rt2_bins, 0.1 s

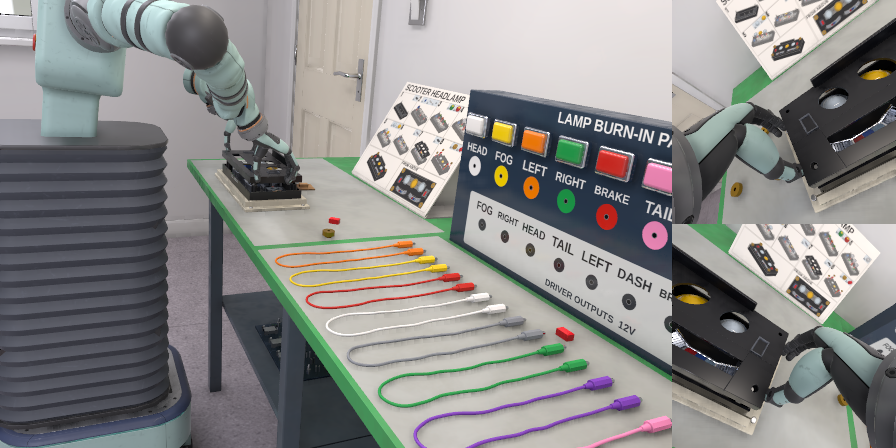R 383 -246 73, 0 19 -98, 99 -11 -2, 53, tips 8 7 104, 16 72 106, 4 73 105. L 384 44 72, 0 -18 -98, -99 -11 2, 53, tips 9 -8 104, 16 -74 105, 3 -73 106. Base. Camera 22 -1431 381, 38 87 -31, 92 -38 7

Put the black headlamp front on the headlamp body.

0 128 128 127 128 128 128 89 128 128 128 128 128 128 128 128 128 128 128 126 128 128 128 94 128 128 128 128 128 128 128 128 128 128 128 128
